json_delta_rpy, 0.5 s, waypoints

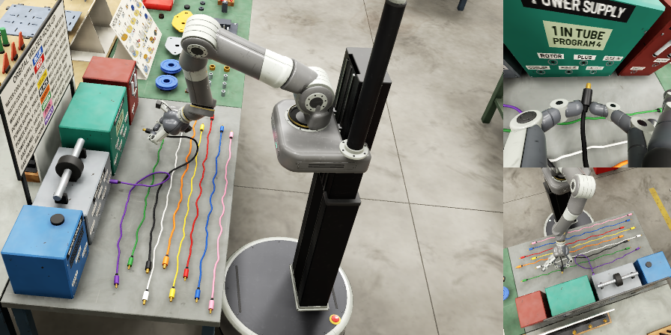R 569 -258 119, 64 -32 -70, -30 -94 16, 9, tips 0 -19 159, 30 126 156, 0 14 160, -30 119 162. Base. Camera 465 1417 1490, -13 -73 -67, -99 8 9

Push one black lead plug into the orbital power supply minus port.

{"arm": {"position": {"x": 65.0, "y": 13.8, "z": -78.0}, "rotation": {"roll": 2.7, "pitch": 5.2, "yaw": 8.7}, "grip": 0.00, "thumb": {"thumb_x": 0.0, "thumb_y": 18.6, "thumb_z": -12.4}, "index": {"index_x": 0.0, "index_y": 0.2, "index_z": -0.2}, "middle": {"middle_x": 0.0, "middle_y": -26.5, "middle_z": -18.0}, "ring": {"ring_x": 0.0, "ring_y": 0.0, "ring_z": 0.5}}, "base": {"forward": 0.2, "left": 0.0, "turn_left": 0.0}}
